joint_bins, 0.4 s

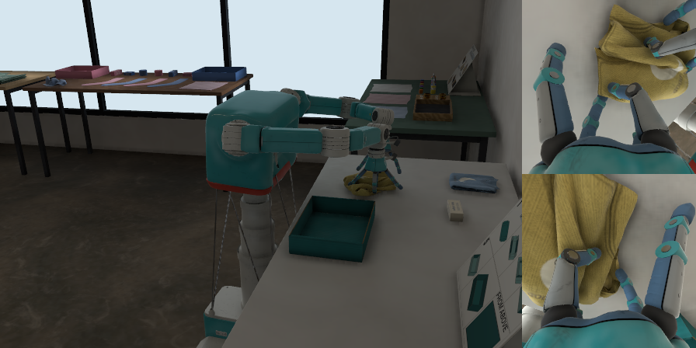R joints 94 12 -82 70 -88 81 -18, 462 52 19, 0 -1 -100, 7 -100 1, 33, tips 0 -24 124, 92 0 112, 0 23 123, -93 0 111. L joints 59 59 -51 107 -89 74 -29, 459 184 41, 3 -42 -91, 9 -90 42, 0, tips 0 6 122, 75 0 122, 0 -7 125, -83 0 119. Torso joints 351. Base. Camera 699 -1791 781, -33 88 -35, 94 34 -4

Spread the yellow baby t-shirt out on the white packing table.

124 145 127 150 126 127 132 67 128 128 128 128 128 128 128 128 128 128 128 128 128 128 128 128 128 128 128 0 128 128 128 128 128 128 128 128 128 128 128 128 128 128 128 128
